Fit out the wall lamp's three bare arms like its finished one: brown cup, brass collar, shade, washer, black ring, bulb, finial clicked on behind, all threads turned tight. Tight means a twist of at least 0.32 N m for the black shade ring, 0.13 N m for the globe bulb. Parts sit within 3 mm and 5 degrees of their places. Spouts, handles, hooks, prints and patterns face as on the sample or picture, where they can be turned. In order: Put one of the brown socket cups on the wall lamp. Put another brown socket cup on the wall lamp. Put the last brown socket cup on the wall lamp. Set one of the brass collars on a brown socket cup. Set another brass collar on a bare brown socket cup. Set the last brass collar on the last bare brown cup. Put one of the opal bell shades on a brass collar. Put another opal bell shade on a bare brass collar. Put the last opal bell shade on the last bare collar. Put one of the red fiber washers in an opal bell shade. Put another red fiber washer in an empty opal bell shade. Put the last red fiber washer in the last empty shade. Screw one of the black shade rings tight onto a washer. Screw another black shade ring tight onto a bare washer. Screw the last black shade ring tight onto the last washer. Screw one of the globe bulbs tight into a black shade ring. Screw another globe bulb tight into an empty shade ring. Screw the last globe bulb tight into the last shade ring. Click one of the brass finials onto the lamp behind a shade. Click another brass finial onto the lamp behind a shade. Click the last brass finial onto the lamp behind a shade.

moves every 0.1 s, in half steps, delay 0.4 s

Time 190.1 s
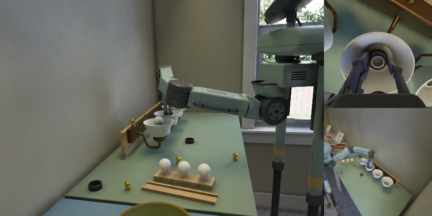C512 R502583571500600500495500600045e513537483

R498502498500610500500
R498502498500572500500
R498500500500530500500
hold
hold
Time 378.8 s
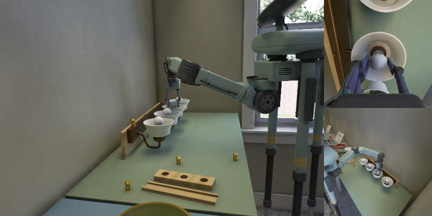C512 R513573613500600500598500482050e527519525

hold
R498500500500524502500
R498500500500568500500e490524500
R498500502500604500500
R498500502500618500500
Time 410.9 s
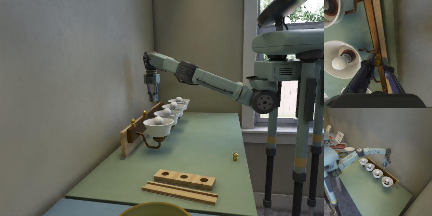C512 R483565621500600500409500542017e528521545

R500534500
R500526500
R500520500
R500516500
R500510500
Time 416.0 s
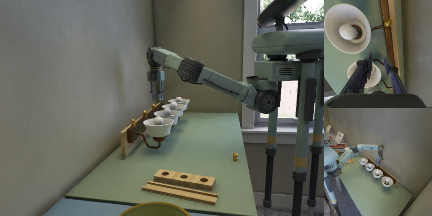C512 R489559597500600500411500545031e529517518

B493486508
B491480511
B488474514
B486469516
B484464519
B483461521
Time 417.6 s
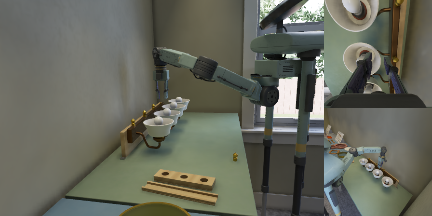C512 R497559611500600500405500530031e549517540

B489477513
B492483510
B495488506
hold
hold
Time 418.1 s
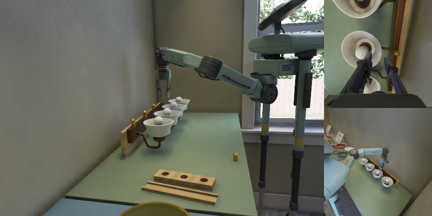C512 R500559618500600500403500524031e556517550

hold
hold
hold
R503490497
R507478485
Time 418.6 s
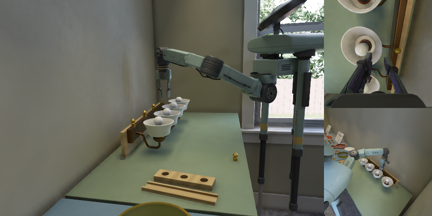C512 R501559620500600500402500522031e558517553

R523476460
R539482435
R548496414
R551506407
R555516401
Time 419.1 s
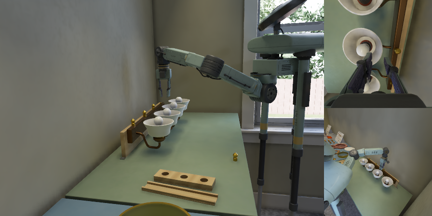C512 R501557619500600500402500522031e559517553

R556522402
R556526404
R556528402
R554526403
R554528403
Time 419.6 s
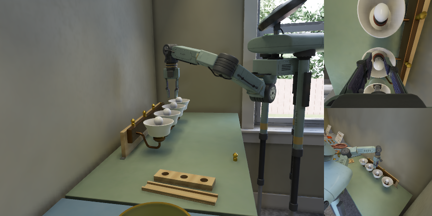C512 R513557598499600500402499522031e572516532

R554528403
R556530404
R554528405
R554528403
R554528403e596526464
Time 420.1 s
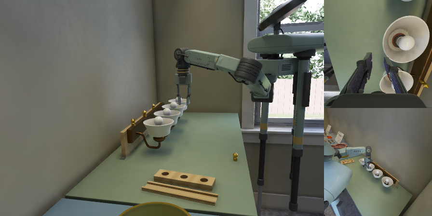C512 R527563574499600500402499522031e591522512

R554528405e603500478
R554526405498502500500e604500484
R556526406e595516486
R554528405e590526489
R554530403500500498500e594504500
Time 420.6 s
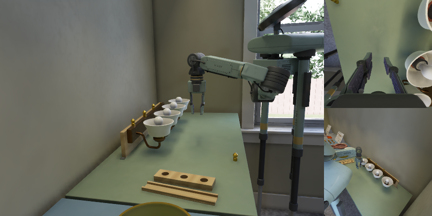C512 R541571549500600500402500522031e614531500

R554532405e587500507
R554534405
R553538409
R550542411
R544550420
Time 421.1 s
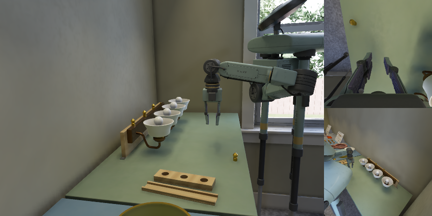C512 R555578525500600500403500523031e639533497

R537556432
R523546460
R510532482
R503516497
R500508498
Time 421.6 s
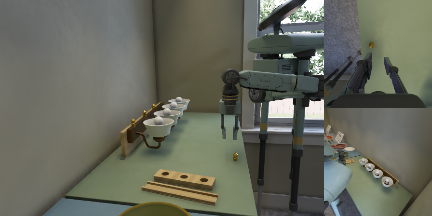C512 R568588502500600500403500523031e657541498

hold
hold
hold
hold
hold
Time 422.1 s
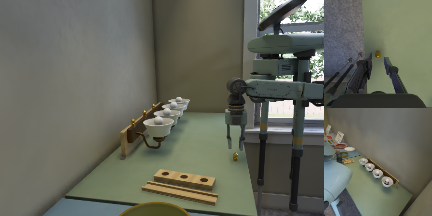C512 R571596496500600500403500523031e661545499

R500510498
R499524496
R498540498
R498548500
R500542500
R500530500
R502514500
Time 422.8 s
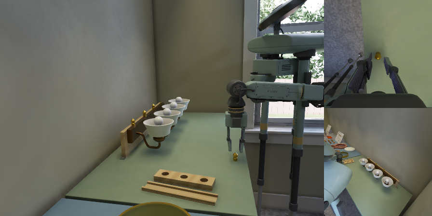C512 R571599495500600500403500523031e661546498

hold
hold
R500500500500500500480
hold
hold
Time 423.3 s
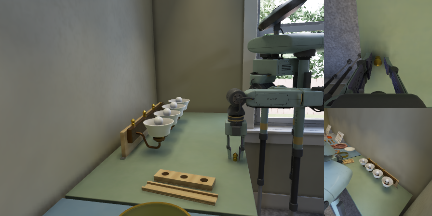C512 R571607496500600500403500523031e661550498

hold
hold
hold
R500500500500500500492
hold
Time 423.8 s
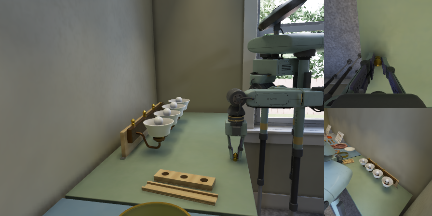C512 R571607496500600500403500523018e661551498

hold
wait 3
R498486500
R498470502
R496442509
R491422521
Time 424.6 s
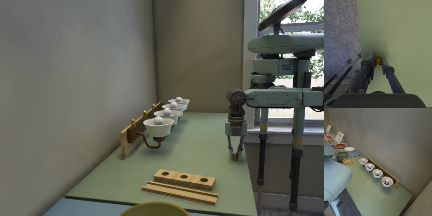C512 R571607496500600500403500523017e661551498

R484408537
R476408554
R468418571
R462432580
R458446589
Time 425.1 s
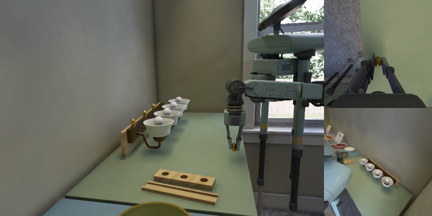C512 R570594498500600500403500523017e660545498

R457456595
R456468597
R453472600
R453476602
R453480602e421460515
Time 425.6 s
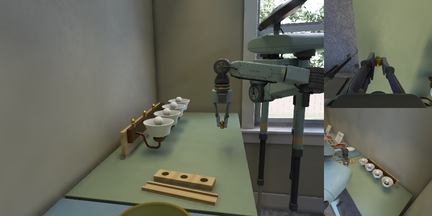C512 R561576518501600499403501523017e649532498

R453480602e418460521
R453480600e408482519
R453480600e399500521
R453480602
R453480600
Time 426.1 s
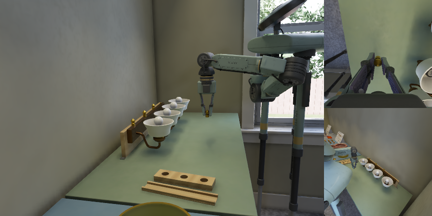C512 R549569544501600499403501523017e629522500

R453480602e396496543
R453480602e397504547
R453482602
R453480600e412494565
R453478602e409506568
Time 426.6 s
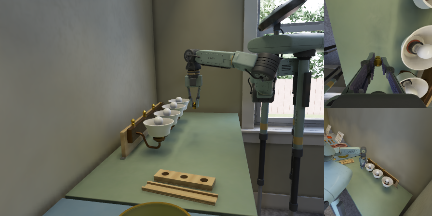C512 R537564570501600499403501523017e604517508

R453480600502500502504e416502576
R453482602
R455480603
R453480602
R451480602
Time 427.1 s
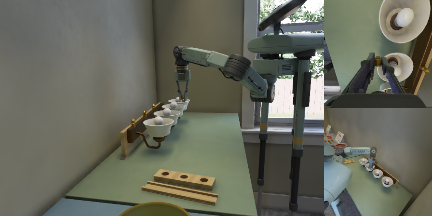C512 R525559596501600500403501523017e579517523

R453480600
R453480602
R453484602
R451490602
R451496602
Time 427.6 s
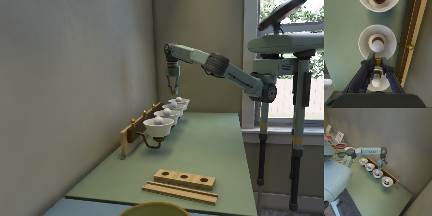C512 R513554622501600500403501523017e563515547

R451510600
R454526596
R460548579
R469562559
R481556529
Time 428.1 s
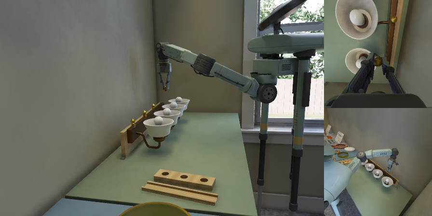C512 R501551648501600500403501522017e554515576

R492540510
R496518499
R498508498
hold
R500502500
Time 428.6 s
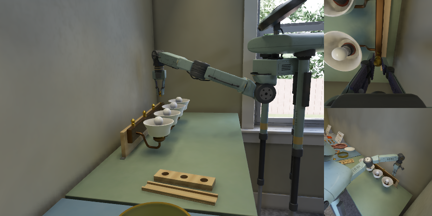C512 R494563664500600500403500522017e551523598

hold
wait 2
R500508500
R500518500
R500530500
R500534498
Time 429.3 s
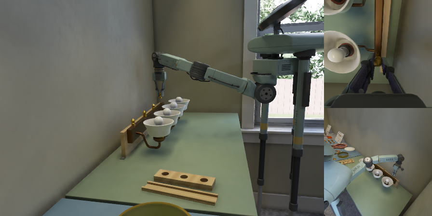C512 R494565664500600500403500523017e550524596

R502534498
R502528500
R500520500
R500516500
R500510500
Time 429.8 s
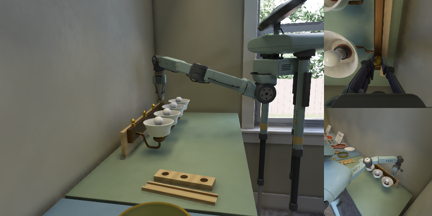C512 R494571664500600500403500522017e549526595

hold
hold
R500510500
R500518500
R500526500
R500534500
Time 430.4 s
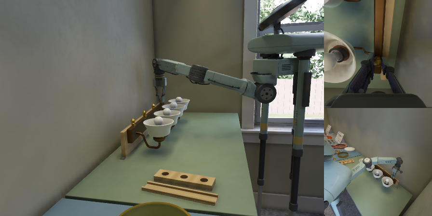C512 R494575664500600500403499523017e548528593

R500540500
R500544500
R500546500
hold
R500544500497502495500
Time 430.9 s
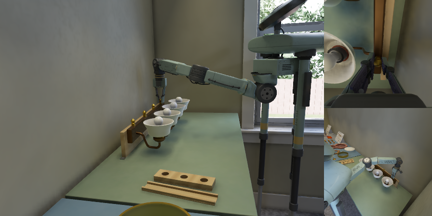C512 R494575664498600501403498522017e548529593

hold
hold
R500528500
R500516500
R502506500
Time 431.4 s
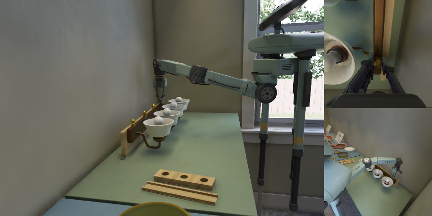C512 R494576664498600501403498523017e548529592

R502496500
R502494500
hold
hold
R502494500500500498510
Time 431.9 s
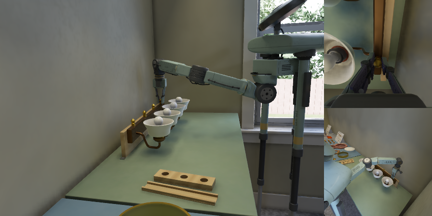C512 R494576664499600500403499523017e548529593

hold
hold
hold
R498502500
hold
hold
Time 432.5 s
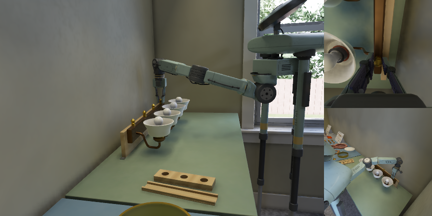C512 R494575664500600500403500523025e548529593

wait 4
R498502498
hold
hold
hold
R502490502
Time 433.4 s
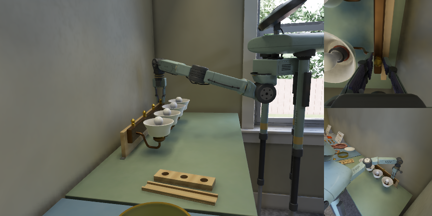C512 R494575664500600500403500523027e548529593

R502476500
R504452501
R509436498
R532428493
R556432486498500500523
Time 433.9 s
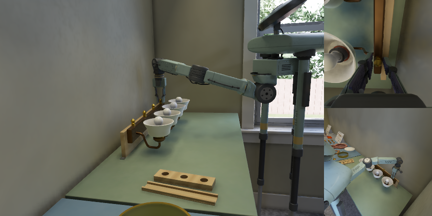C512 R494574664500600500403500523027e548529593

R568442480
R565454482
R548472486
R530482492
R515492497
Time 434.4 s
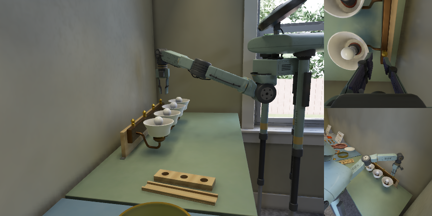C512 R501558662500600500403500523029e551521591

hold
hold
R500502500500500500500
hold
hold
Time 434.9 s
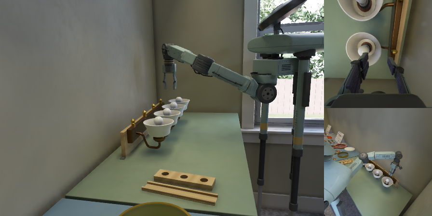C512 R511552660500600500403500523050e553515584

hold
hold
hold
hold
hold
hold
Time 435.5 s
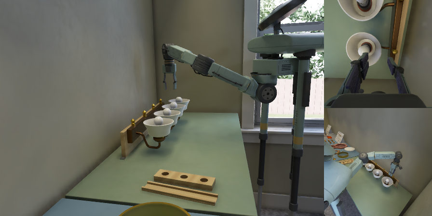C512 R511553660500600500403500523050e553515584

hold
hold
hold
hold
hold
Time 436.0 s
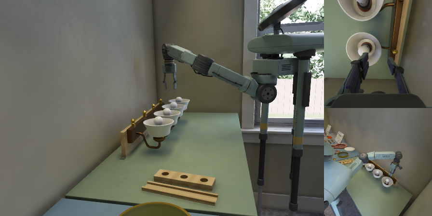C512 R511553660500600500403500523050e553515584

done
